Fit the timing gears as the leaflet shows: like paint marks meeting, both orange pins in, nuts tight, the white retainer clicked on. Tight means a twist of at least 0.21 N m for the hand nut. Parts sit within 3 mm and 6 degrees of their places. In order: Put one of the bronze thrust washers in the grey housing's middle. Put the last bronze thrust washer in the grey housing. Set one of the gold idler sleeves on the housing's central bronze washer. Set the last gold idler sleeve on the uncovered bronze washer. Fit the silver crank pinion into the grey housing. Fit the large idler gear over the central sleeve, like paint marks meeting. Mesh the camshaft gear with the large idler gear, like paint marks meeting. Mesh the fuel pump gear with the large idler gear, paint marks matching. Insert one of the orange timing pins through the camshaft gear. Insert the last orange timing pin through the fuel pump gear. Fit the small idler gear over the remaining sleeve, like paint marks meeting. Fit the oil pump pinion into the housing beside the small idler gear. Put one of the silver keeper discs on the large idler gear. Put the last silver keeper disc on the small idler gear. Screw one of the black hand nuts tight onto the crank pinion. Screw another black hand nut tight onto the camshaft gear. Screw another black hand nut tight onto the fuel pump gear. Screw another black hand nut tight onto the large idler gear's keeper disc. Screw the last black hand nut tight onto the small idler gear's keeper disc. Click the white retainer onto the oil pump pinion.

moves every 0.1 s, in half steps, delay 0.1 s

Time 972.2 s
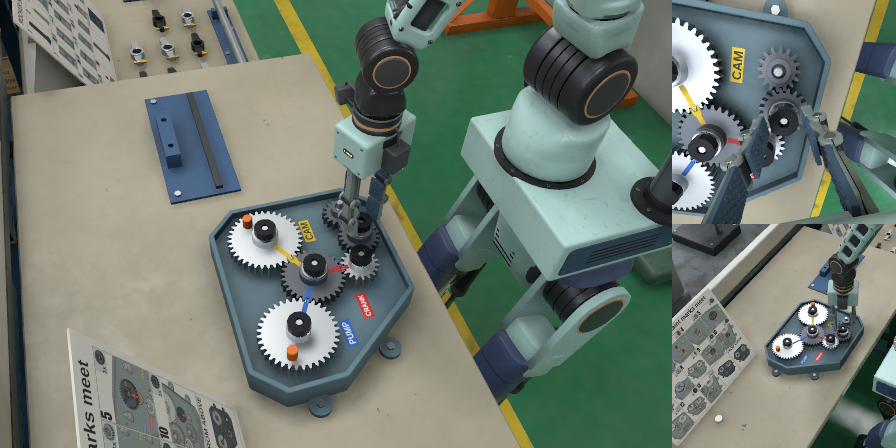C549 R524679410500600500572500569040e570535417

hold
hold
hold
hold
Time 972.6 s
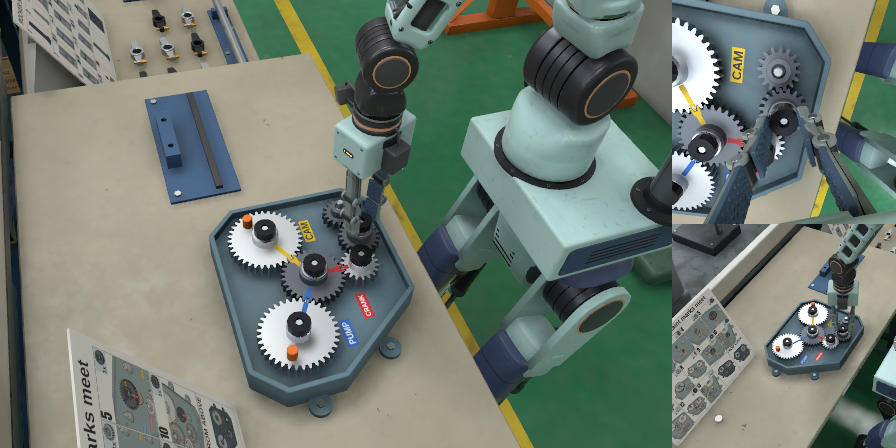C549 R524679410500600500572500569032e570535417

hold
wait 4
R500500500500500500514
R500500500500498500509
hold
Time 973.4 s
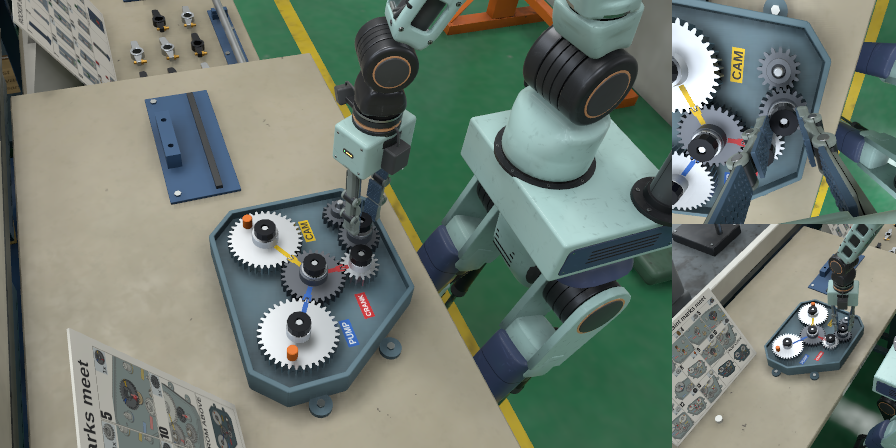C549 R524679410500600500572500569034e570535417

hold
hold
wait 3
R500500500500502500478
hold
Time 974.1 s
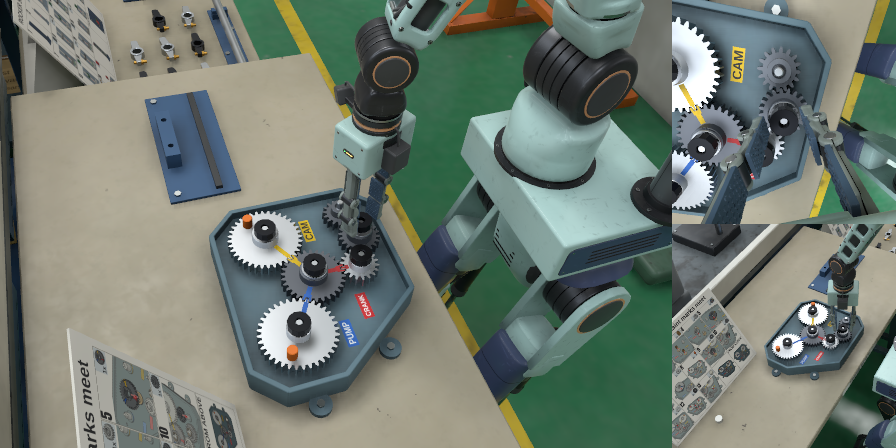C549 R524679410500600500572500570040e570535417

hold
hold
hold
hold
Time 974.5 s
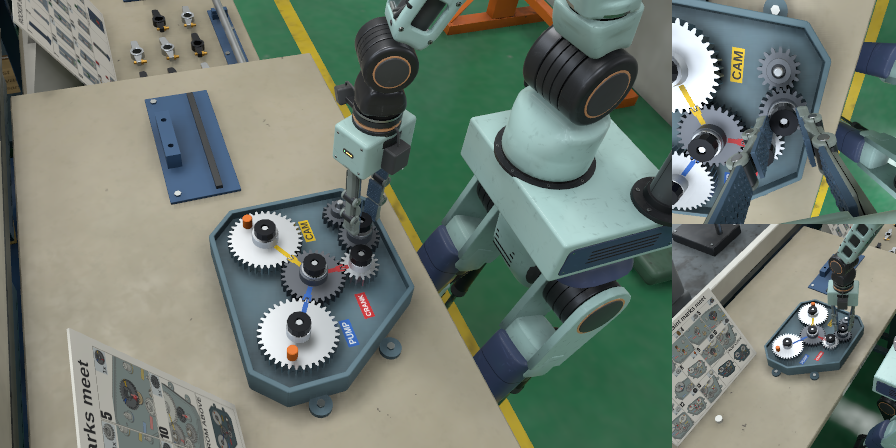C549 R524679410500600500572500569031e570535417

hold
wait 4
R500500500500498500515
R500500500500498500509
hold
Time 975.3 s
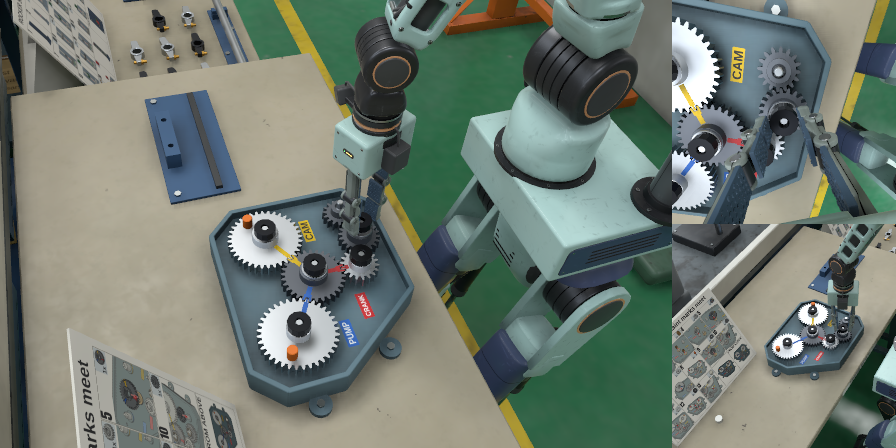C549 R524679410500600500572500570038e570535417

hold
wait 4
R500500500500500500478
hold
hold
